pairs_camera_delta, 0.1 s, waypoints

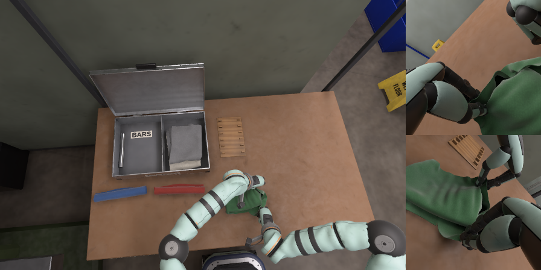R 229 325 935, 0 34 94, 13 -93 34, 0, tips 11 37 104, 18 40 105, 4 37 105. L 215 208 972, 5 34 94, -96 29 -5, 0, tips 13 -31 105, 18 -42 105, 4 -38 106. Base. Camera 1891, 0 -35 -94

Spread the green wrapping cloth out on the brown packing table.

R: position x=-2 y=-2 z=+1 rotation rx=-0.1 ry=-0.5 rz=-1.3 thumb thumb_x=+2 thumb_y=-4 thumb_z=-2 index index_x=+0 index_y=+8 index_z=+0 middle middle_x=+0 middle_y=+13 middle_z=+1 | L: position x=+0 y=+1 z=+0 rotation rx=+0.0 ry=-0.4 rz=+0.2 thumb thumb_x=+5 thumb_y=-35 thumb_z=-19 index index_x=-3 index_y=+22 index_z=-12 middle middle_x=+1 middle_y=+12 middle_z=-7 | base forward=+0 left=+0 turn_left=+0.0
